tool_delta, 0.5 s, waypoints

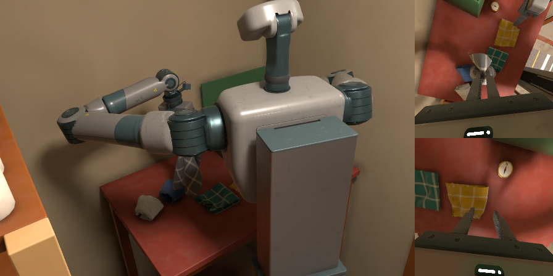R 176 893 1290, 7 99 -10, 83 0 56, 56. L -133 714 1214, 16 99 1, 86 -14 -48, 13. Base. Camera 980, -4 50 86, 100 7 0

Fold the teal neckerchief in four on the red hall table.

R500500500500500500500 L594488488506506541493 B500500500
